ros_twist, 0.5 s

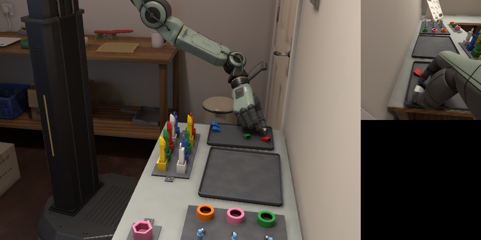R 731 -55 26, 56 -3 -83, -5 -100 0, 13, tips 19 34 148, 21 79 150, 8 53 89, -13 48 79. Base. Camera 864 -1290 617, -30 85 -42, 94 34 1

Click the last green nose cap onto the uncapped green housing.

twist: {linear: {x: -0.001, y: -0.014, z: 0.000}, angular: {x: 0.00, y: 0.00, z: 0.00}}
gripper: {position: 0.013}
thumb: {thumb_x: 0.000, thumb_y: 0.000, thumb_z: 0.000}
index: {index_x: 0.000, index_y: 0.000, index_z: 0.000}
middle: {middle_x: 0.000, middle_y: 0.000, middle_z: 0.000}
ring: {ring_x: 0.000, ring_y: 0.000, ring_z: 0.000}
cmd_vel: {linear: {x: 0.000, y: 0.000}, angular: {z: 0.000}}
